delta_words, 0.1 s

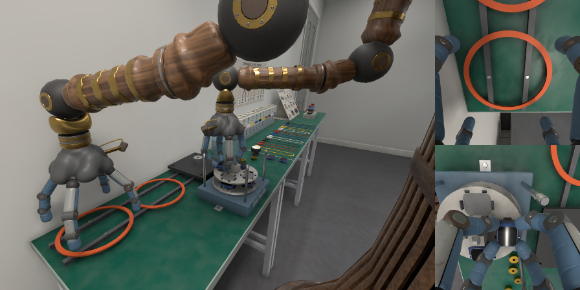R 24 295 632, 0 100 0, -22 0 98, 43, tips 0 -31 178, 31 -1 178, 1 32 178, -32 -1 178. L -319 336 421, 0 100 0, 98 0 21, 190, tips 0 104 179, 105 0 179, 0 -105 179, -104 0 179. Camera 1205, 0 34 94, 100 -1 0

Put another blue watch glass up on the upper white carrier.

R down 6 tipaway 0 close 15t500505498i490498496m500491497r510501496 L right 0 close 1t500500500i500500500m500500500r500500500
